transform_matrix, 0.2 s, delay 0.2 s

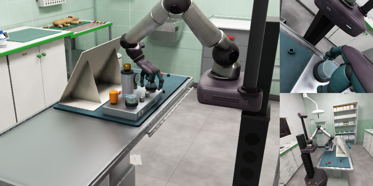R 386 53 82, 1 0 -100, -100 5 -1, 68, tips 10 5 124, 26 87 126, 8 89 126, -10 42 58, -22 40 52. Base. Camera -76 1448 635, 32 -87 -37, -94 -35 0
matrix: -0.051 -0.999 0.010 0.386 -0.999 0.051 -0.003 0.053 0.002 -0.010 -1.000 0.082; gripper: 0.068; thumb: 0.010 0.005 0.124; index: 0.026 0.087 0.126; middle: 0.008 0.089 0.126; ring: -0.010 0.042 0.058; little: -0.022 0.040 0.052
base: 0.000 0.000 0.000

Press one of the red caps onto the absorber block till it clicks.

matrix: -0.053 -0.999 0.010 0.385 -0.999 0.053 -0.002 0.052 0.002 -0.010 -1.000 0.089; gripper: 0.066; thumb: 0.014 0.006 0.124; index: 0.024 0.088 0.126; middle: 0.007 0.087 0.126; ring: -0.010 0.041 0.064; little: -0.021 0.039 0.057
